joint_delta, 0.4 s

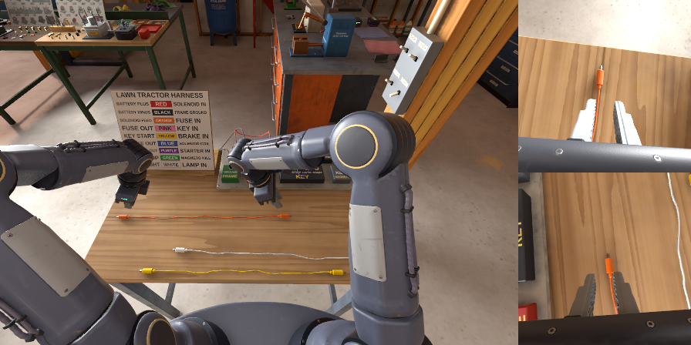R joints -26 52 8 88 -45 77 -29, 459 -59 90, 0 -44 -90, -100 5 -2, 22. L joints 23 29 14 102 -64 60 -60, 457 410 91, 1 43 -90, 100 2 2, 22. Torso joints 541. Base. Head 0 49. Camera 52 2 692, 66 0 -75, 0 -100 0

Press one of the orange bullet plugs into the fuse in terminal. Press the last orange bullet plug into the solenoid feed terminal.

R483519500497495513501500 L511499482510466487485500 B500500500 E499500
